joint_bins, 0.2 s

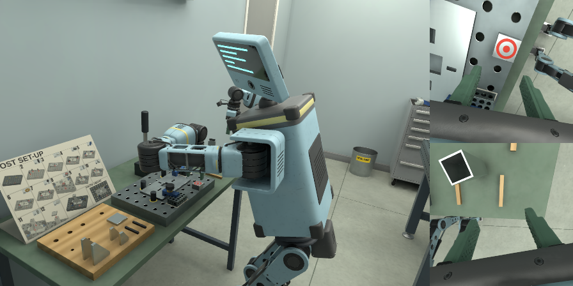R joints 105 80 -71 122 94 -98 29, 391 -389 202, 8 2 -100, 23 -97 0, 66. L joints 103 18 -90 113 83 -90 9, 374 11 95, 0 -1 -100, -100 -6 0, 57. Torso joints 456. Base. Camera -216 1086 719, 40 -85 -35, -89 -45 6

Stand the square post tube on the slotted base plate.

128 98 125 111 123 120 129 142 134 157 133 149 135 128 149 139 128 128 128 128
